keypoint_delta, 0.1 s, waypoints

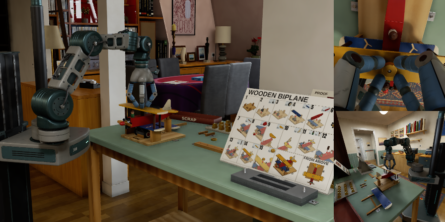R -110 303 1680, 0 100 0, 6 0 -100, 28, tips 0 -23 158, 24 0 158, 0 24 158, -23 0 158. Base. Camera 470, 0 20 98, 100 0 0

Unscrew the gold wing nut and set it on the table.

R500500500516500475484500525t500506500i494500500m500494500r506500500 B501500499
